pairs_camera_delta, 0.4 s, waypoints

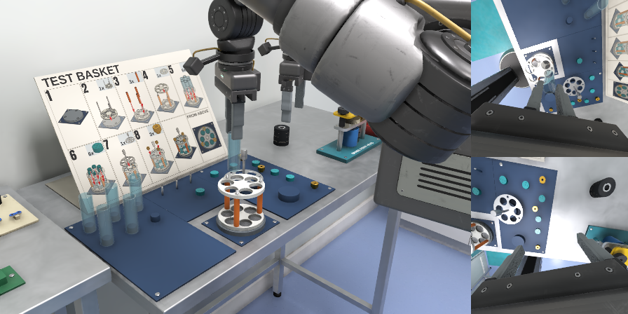R 136 -112 1087, -1 91 41, 37 -38 85, 104. L -3 -52 878, -1 91 41, -31 -40 86, 25. Base. Camera 492, 1 -91 -42

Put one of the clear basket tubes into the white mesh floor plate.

R: position x=+0 y=+0 z=+0 | L: position x=+7 y=+13 z=+7 rotation rx=+0.1 ry=+0.1 rz=-0.1 grip=-4 | base forward=+0 left=+0 turn_left=+0.0
